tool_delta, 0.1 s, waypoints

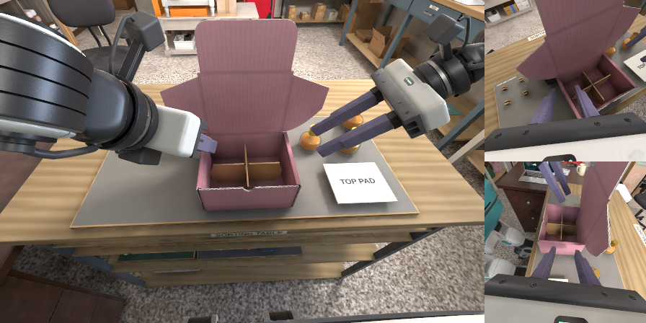R 158 279 290, -71 70 3, 4 0 100, 48. L -85 270 271, 20 79 59, 95 0 -32, 48. Base. Head -3 50. Camera 414, 0 77 64, 100 0 0

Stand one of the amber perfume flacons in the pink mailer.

R468538483488508510500 L513442493489500513500 B500500500 E500500
